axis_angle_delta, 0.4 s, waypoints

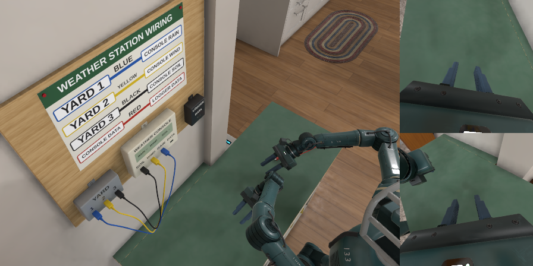R 517 -191 93, 43 70 -58, 85 -52 0, 38. L 486 53 59, 22 70 -68, 95 -30 0, 38. Base. Camera 257 573 1304, 40 -48 -79, -78 -63 -1

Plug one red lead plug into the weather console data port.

right position: 0.0 0.0 0.0; rotation: 0.24 0.55 -0.80 0.2
left position: 0.0 0.0 0.0
base: 0.1 -6.6 0.0
